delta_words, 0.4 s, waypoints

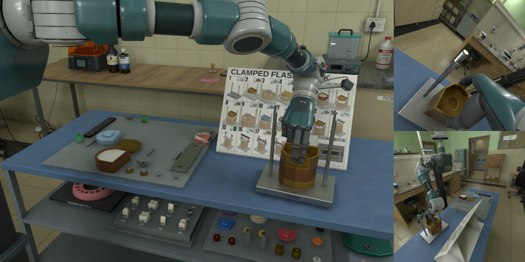R 272 422 791, -2 100 0, -39 -1 -92, 80, tips 16 0 124, 23 94 125, 6 95 124, -10 43 56, -22 42 51. Base. Camera 1397, -1 41 91, 100 2 0

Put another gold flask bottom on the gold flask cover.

R left 1 down 1 tipaway 0 open 2t499498500i500502500m500502500r500500500l501499501 B500500500
